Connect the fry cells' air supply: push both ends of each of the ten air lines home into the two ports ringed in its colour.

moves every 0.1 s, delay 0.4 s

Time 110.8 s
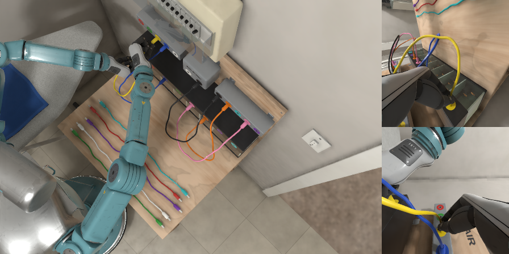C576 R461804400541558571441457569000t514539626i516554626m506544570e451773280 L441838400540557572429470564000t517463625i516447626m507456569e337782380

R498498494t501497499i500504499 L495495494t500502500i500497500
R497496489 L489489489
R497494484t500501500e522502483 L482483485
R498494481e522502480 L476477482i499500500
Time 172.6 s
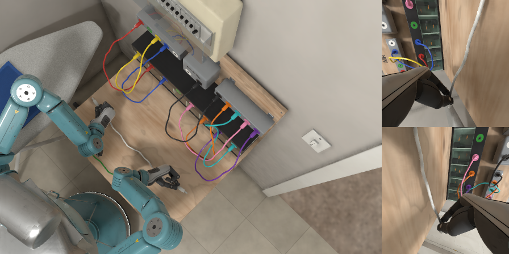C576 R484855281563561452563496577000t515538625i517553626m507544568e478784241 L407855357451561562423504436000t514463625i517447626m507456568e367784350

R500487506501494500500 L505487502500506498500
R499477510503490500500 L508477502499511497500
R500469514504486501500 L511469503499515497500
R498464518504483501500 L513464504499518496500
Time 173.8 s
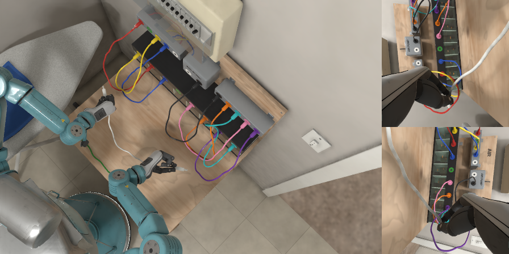C576 R482832297574565486528488595000t515538625i517553626m507544568e478769227 L419832360487566574404511474000t514463625i517447626m507456568e345770352

R483470534505482500500e497495500 L520470496499519495500
R480472534505481500500e495495504 L520473494499519495500m500500501
R477475535505481501500m500500501 L519475493499519495500
R478477535505482501500 L520477493499519495500
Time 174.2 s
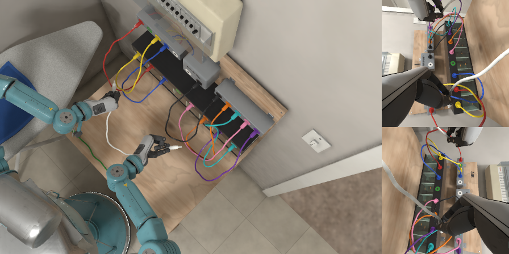C576 R476817312574567511502482598000t515538625i517553626m507544568e477766224 L429817359513567573402518501000t514463625i517447626m507456568e334769352

R483480535504483501500 L522479496499518495500m500500499e500495497
R496487534504483501500m500500501 L525487506499517496500e508497498
R509495532505485501500 L529495517499516497500e515504502
R519502527504488500500 L529502524499513497500e519513507
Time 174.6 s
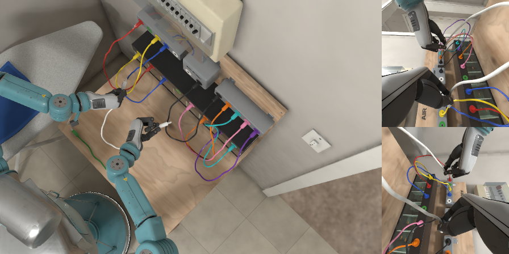C576 R466804330566565537473474593000t515538625i517553626m507544568e475765227 L440804356540566564408526530000t514463625i517447626m507456569e329769352

R521506523503490500500 L526504525500510496500e519524512
R521507520502491500500 L522505524501509497500m500500501e521538517
R519507517502493501500 L519506522500508498500e519543516
R516505515501495501500m500500499 L516506519500506498500
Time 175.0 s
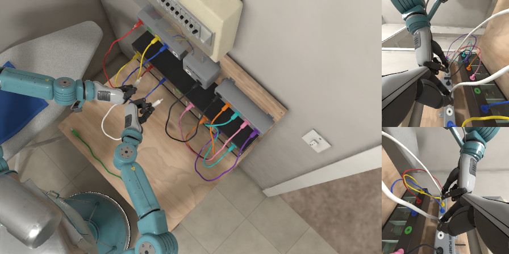C576 R464799343556564553455469584000t515538625i517553626m507544569e476768230 L450799358555564553418530549000t514463625i517447626m507456568e332769352

R514504512501496500500 L515504515501505498500m500500501
R513501512502496499500e496502509 L514502513501504499500
R515502513502496500500m500500499e506520510 L514503514500504499500
R517502515e511533512 L517503516500503499500m500500501
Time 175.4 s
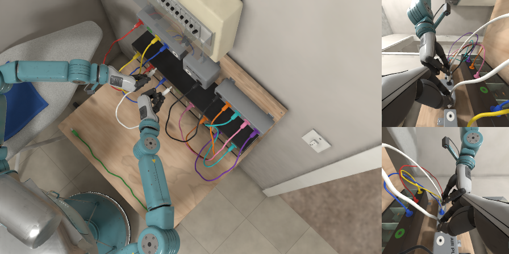C576 R472802352548562562445467577000t515538625i517553626m507544569e476772234 L460801368564562544427534559000t514463625i517447626m507456568e341783358

R517502515500498500500e508535515 L517503517500502499500
R512501512 L512500512
R507501507 L507500507
R503499503m500500501 L503499503
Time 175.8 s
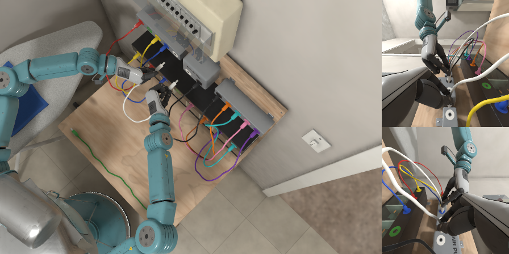C576 R478803358544561566441465572000t515538625i517553626m507544568e475774238 L466802375568561540431535564000t514463625i517447626m507456569e349792359

R501499501 Lm500500499
Rm499500500
Rm500500499 Lm500500498
hold
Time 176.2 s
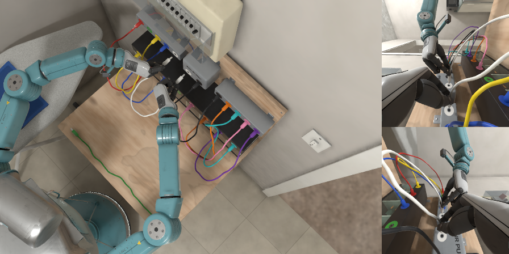C576 R484803363543561566439465571000t515538625i517553626m507544568e477785243 L472803380569561538433536565000t514463625i517447626m507456570e357796358

hold
L500499500
hold
L500499500
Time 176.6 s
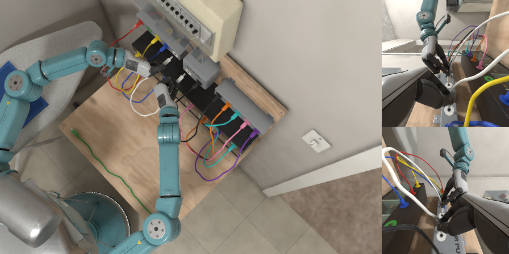C576 R484803363543561567439465571000t515538625i517553626m506544568e477785243 L472803380569561539433536565000t514463625i517447626m507456568e357797358

hold
hold
R501500500
R504501502 L504501503
R508502504 L507501506
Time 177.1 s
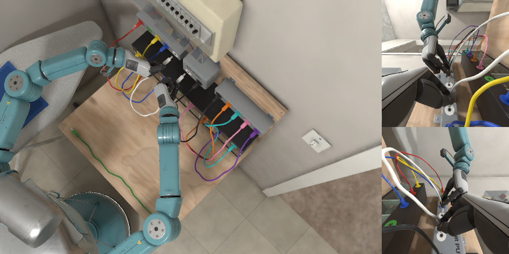C576 R484803363543561567439465571000t515538625i517553626m507544567e477785243 L472803380569561539433536565000t514463625i517447626m507456568e357796358

R507502504 L506502506
R504500503 L504501504
R502499502 L502500502
R503500502 L503500502
R503500504 L504501503
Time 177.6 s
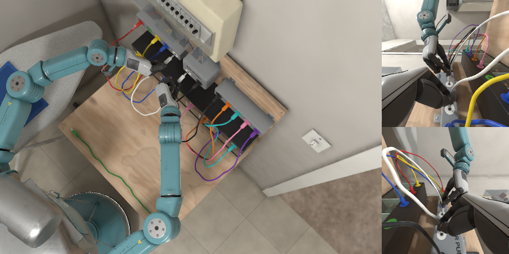C576 R485804364543561567439465571000t515538625i517553626m507544567e477787244 L473803382570560539433536565000t514463625i517447626m507456568e360797357

R503499505 L504500504
R503500504 L502500504
hold
R503501502m500500501
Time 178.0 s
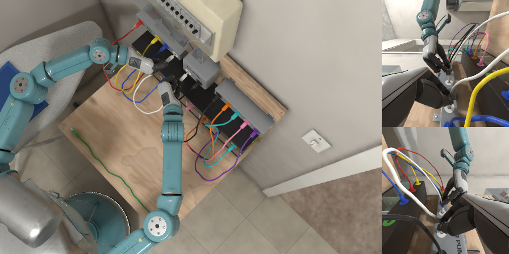C576 R487804365543561567439465571000t515538625i517553626m507544567e477789246 L475803383570561539433536565000t514463625i517447626m507456568e362797356

Lm500500501
hold
Rm500500501
Lm500500501
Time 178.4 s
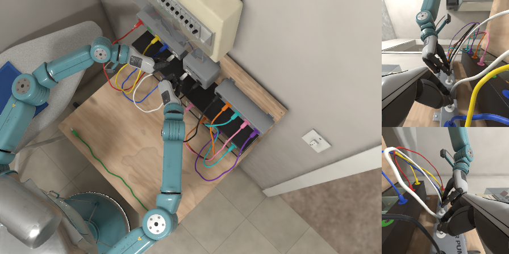C576 R487803366543561567439465571000t515538625i517553626m507544567e476790248 L475803383569561539433536565000t514463625i517447626m507456568e364798355

R503501502502502498500m500500501 L502501502502498498500
R503502502504503496500 L502502502505497496500
R504502502505503494500 L502502503506497495500
R505503502505503494500 L503502504506497495500
R505502502505504494500e496485498 L503503503506497494500
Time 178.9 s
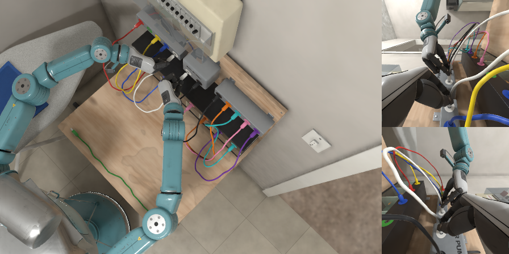C576 R487803366543561567439465571000t515538625i517553626m507544569e476790248 L475803383569561539433536565000t514463625i517447626m507456569e364798355

R502502502505503494500e498492499 L502503502506497494500
R501504503505502493500 L502503503507496493500
R504506504505502493500 L505504504507496493500
R509502504505503495500 L505502507506497495500
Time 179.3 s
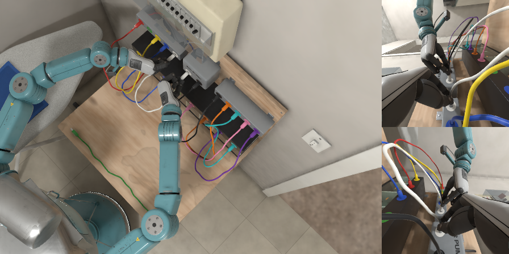C576 R488804367550554568440465572000t515538625i517553626m507544569e476786246 L476803384571553546432535565000t514463625i517447626m507456569e360799357

R512501505 L506502509503498497500
R515504507 L508504512
R517506508 L509506513
R519506508 L509506513
